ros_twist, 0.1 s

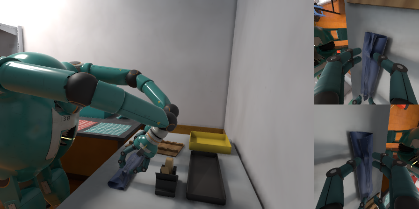R 437 -101 56, -59 2 -81, -81 4 59, 25, tips 0 -21 145, 12 20 146, -12 20 147. L 435 89 52, -58 2 -81, 81 -2 -58, 27, tips 0 24 146, 12 -20 146, -12 -20 147. Base. Camera 640 -789 420, -15 98 -17, 99 15 5

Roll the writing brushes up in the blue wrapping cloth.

right_twist: {linear: {x: 0.006, y: 0.006, z: 0.029}, angular: {x: -0.04, y: -0.46, z: 0.00}}
right_gripper: {position: 0.024}
right_thumb: {thumb_x: 0.000, thumb_y: 0.000, thumb_z: 0.000}
right_index: {index_x: 0.000, index_y: 0.000, index_z: 0.000}
right_middle: {middle_x: 0.000, middle_y: 0.000, middle_z: 0.000}
left_twist: {linear: {x: 0.003, y: -0.010, z: 0.028}, angular: {x: -0.03, y: -0.48, z: 0.00}}
left_gripper: {position: 0.029}
left_thumb: {thumb_x: 0.000, thumb_y: -0.016, thumb_z: -0.005}
left_index: {index_x: 0.000, index_y: 0.000, index_z: 0.000}
left_middle: {middle_x: 0.000, middle_y: 0.000, middle_z: 0.000}
cmd_vel: {linear: {x: 0.000, y: 0.000}, angular: {z: 0.00}}
